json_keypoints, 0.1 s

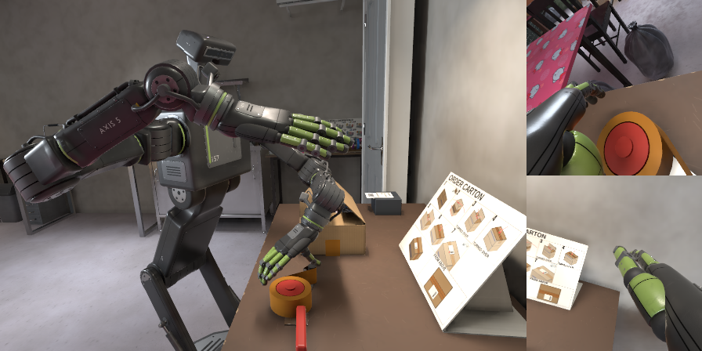R 503 -292 420, 10 46 -88, 93 28 25, 29, tips 56 104 74, 27 143 96, 5 154 102, -18 146 97, -40 123 85. L 391 -116 89, 0 0 -100, 60 80 0, 96, tips 15 33 110, 21 -126 110, 4 -126 111, -12 -127 108, -30 -122 87. Base. Camera 770 -742 528, -56 79 -23, 82 57 -7
{"right": {"points": [491.6, -347.2, 525.3, 480.4, -298.7, 413.3, 526.1, -284.6, 425.8], "thumb": [55.6, 103.9, 73.8], "index": [27.0, 143.1, 96.4], "middle": [4.5, 153.6, 101.7], "ring": [-17.6, 145.7, 97.0], "little": [-40.0, 122.8, 85.2]}, "left": {"points": [391.6, -116.2, 208.7, 426.2, -69.6, 88.7, 356.7, -162.5, 88.7], "thumb": [15.4, 32.6, 109.5], "index": [21.2, -125.8, 110.4], "middle": [4.0, -126.1, 111.2], "ring": [-12.5, -127.3, 108.0], "little": [-29.5, -121.8, 87.3]}, "base": [0.0, 0.0, 0.000]}

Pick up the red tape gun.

{"right": {"points": [491.8, -347.0, 525.2, 480.8, -298.5, 413.3, 526.0, -284.5, 425.6], "thumb": [55.3, 104.0, 73.8], "ring": [-17.8, 146.6, 96.2], "little": [-40.2, 122.0, 86.0]}, "left": {"points": [390.5, -116.1, 178.6, 425.3, -69.6, 58.6, 355.9, -162.6, 58.5], "thumb": [15.5, 32.8, 109.4], "index": [21.1, -125.9, 110.1], "middle": [4.0, -125.8, 111.1], "ring": [-12.5, -127.2, 108.0], "little": [-29.1, -122.2, 87.5]}, "base": [0.0, -0.1, 0.000]}
